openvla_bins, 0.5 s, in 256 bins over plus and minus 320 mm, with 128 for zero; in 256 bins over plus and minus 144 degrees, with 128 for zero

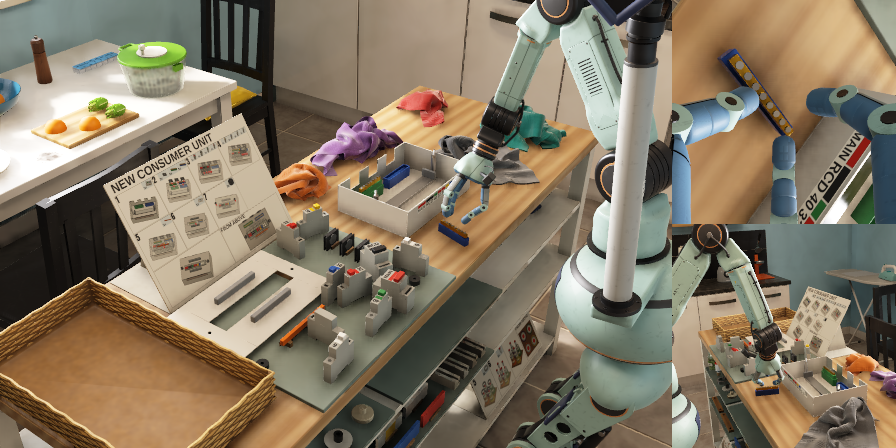R 282 -26 1901, -40 89 21, -87 -44 23, 38, tips 0 -28 147, 23 13 147, -23 13 147. Base. Camera 1074, 0 -84 -54

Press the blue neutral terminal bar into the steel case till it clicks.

127 129 130 139 135 116 47 128 128 128 127 128 128 129 128 128 128 128 128
